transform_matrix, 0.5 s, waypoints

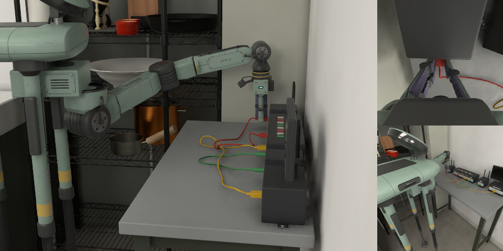R 821 284 931, 4 3 -100, -17 -99 -3, 20. Base. Camera 537 -1602 1426, 1 96 -27, 100 -1 -1
matrix: 0.985 -0.166 0.037 0.821 -0.167 -0.986 0.028 0.284 0.031 -0.034 -0.999 0.931; gripper: 0.020
base: 0.000 0.000 0.000

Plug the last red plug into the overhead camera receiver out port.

matrix: 0.985 -0.164 0.055 0.832 -0.166 -0.986 0.022 0.282 0.051 -0.031 -0.998 0.931; gripper: 0.000
